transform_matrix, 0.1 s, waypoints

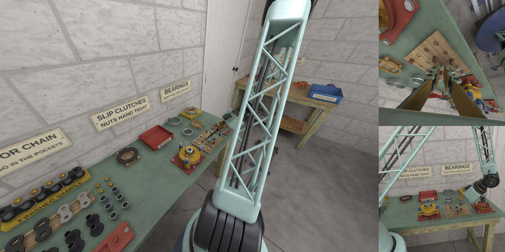R 353 -467 48, 45 46 -76, -71 70 0, 13. Base. Camera 36 144 670, 51 -60 -61, -76 -65 0
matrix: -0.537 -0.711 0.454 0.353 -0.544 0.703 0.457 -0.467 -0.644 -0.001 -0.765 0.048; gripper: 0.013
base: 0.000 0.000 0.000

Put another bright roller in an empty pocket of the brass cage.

matrix: -0.537 -0.713 0.450 0.353 -0.545 0.701 0.460 -0.468 -0.644 0.002 -0.765 0.061; gripper: 0.009
base: 0.000 -0.001 0.000
